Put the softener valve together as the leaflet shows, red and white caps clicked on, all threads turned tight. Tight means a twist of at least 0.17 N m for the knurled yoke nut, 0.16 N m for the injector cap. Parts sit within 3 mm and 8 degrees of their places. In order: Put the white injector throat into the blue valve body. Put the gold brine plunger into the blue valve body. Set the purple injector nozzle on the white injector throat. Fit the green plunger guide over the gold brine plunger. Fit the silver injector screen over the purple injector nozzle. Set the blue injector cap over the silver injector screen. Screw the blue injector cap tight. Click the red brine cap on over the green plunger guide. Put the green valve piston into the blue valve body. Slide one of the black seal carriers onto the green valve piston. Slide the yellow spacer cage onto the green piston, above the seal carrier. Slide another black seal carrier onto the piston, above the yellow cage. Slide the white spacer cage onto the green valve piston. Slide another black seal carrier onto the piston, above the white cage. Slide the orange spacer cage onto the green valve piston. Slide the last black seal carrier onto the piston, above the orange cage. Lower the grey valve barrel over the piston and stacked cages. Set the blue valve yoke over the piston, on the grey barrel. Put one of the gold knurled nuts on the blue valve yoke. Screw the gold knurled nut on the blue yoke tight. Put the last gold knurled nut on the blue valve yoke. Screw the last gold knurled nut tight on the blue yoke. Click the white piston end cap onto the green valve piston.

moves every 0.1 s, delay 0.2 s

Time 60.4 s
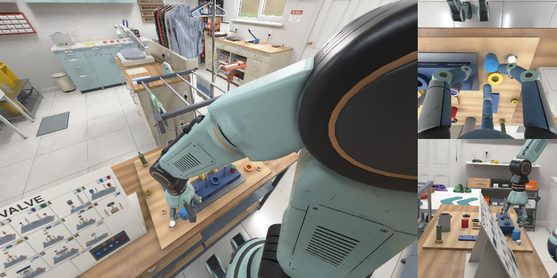C544 R477638299501600500400501496045t500469647i526515647m474515647e532513272

hold
R500500500
hold
R500501500
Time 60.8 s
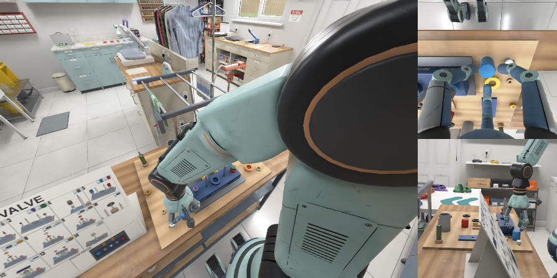C544 R476641297500600500400500496045t500469647i526515647m474515647e529514273

R500507500
R500514500
R500515500
R500512500
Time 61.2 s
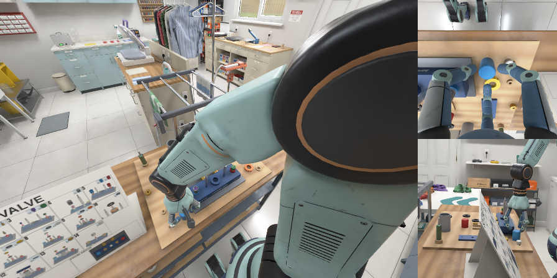C544 R476643297500600500400500496045t500469647i526515647m474515647e528514274

R501507500
hold
hold
Rt500506500i495497500m505497500
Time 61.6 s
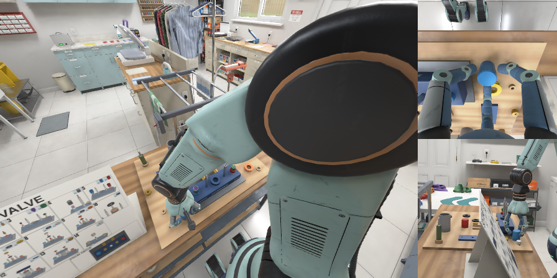C544 R476648297500600500400500496045t500469647i526515647m474515647e524515276

hold
Rt500506500i495497500m505497500
Rt500506500i495497500m505497500
Rt500506500i495497500m505497500
Rt500505498i492496497m508496497
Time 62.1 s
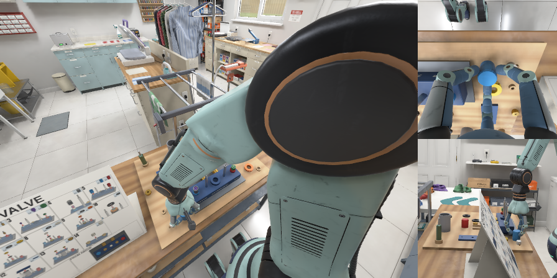C544 R477648297500600500400500496034t500475647i522512647m478513647e524515276

Rt500510495i485492492m515491492
Rt500515492i479488488m520488488
Ri480489489
Rm518489490
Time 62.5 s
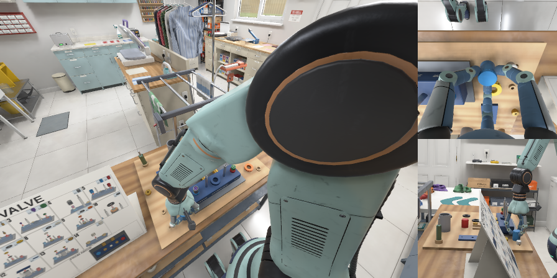C544 R476648297500600500400500496031t500477647i521512648m480512647e524515276

hold
hold
R500490501
R501479503
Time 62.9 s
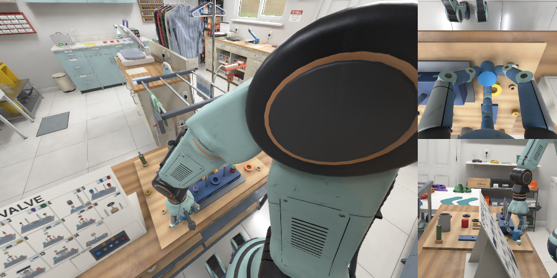C544 R476648297500600500400500496029t500477646i520511647m481511646e524515276

R506470509500498500500
R510465516500496500500
R512461521500495500500
R513460524500495500500
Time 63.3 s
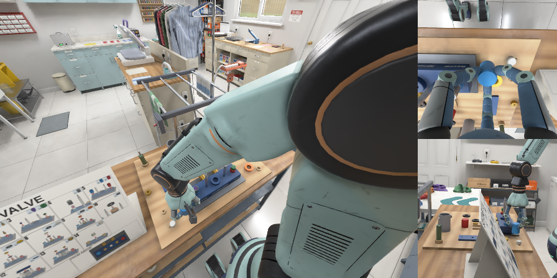C544 R478638300500600500400500494029t500477646i520511647m481511646e530513273

R514460525500495500500
R514465524500494499500
R512486521501495499500
R509508516
